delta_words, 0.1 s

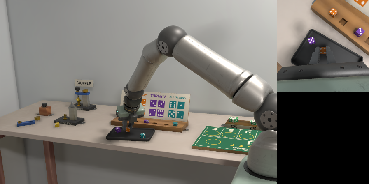R -74 539 1565, -19 85 49, 93 0 36, 17. Base. Camera 1374, -1 24 97, 100 5 0

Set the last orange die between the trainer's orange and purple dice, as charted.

R right 5 up 15 away 16 ccw 6 tipright 3 close 17 B500500500
